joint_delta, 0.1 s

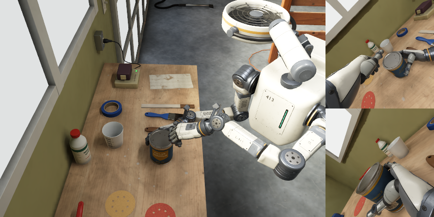R joints -16 0 35 106 93 -35 5, 432 -304 82, 79 61 -4, 62 -79 0, 96, tips 15 -29 113, 21 122 114, 4 124 114, -12 122 111, -29 119 91. L joints 90 4 -85 91 64 -55 37, 426 -197 195, 9 -15 -99, -53 83 -17, 0, tips 64 -96 80, 23 -58 88, 5 -59 92, -13 -55 87, -29 -51 76. Torso joints 628. Camera 988 301 1119, -48 -53 -70, -74 67 0

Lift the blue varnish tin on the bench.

R497513473501497530508500t500501501i500500500m500499501r500500500l500500500 Lt499500500i500500500m500500501r500500500l500500500
